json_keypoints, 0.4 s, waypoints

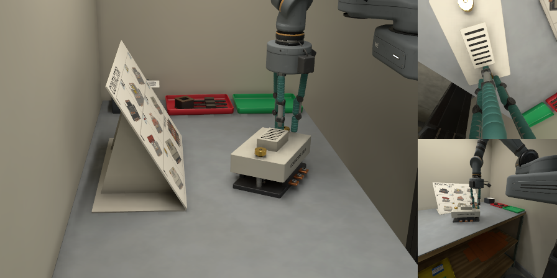R 422 138 951, 0 0 -100, 100 -5 0, 32. Base. Camera 722 1446 1427, -9 -93 -36, -100 9 1
{"arm": {"points": [422.0, 137.5, 1071.4, 396.4, 138.9, 951.4, 447.8, 136.2, 951.4]}, "base": [0.0, 0.0, 0.000]}

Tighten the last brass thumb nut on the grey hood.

{"arm": {"points": [422.4, 137.8, 1072.3, 406.6, 117.5, 952.3, 438.0, 158.4, 952.3]}, "base": [0.0, 0.3, 0.000]}
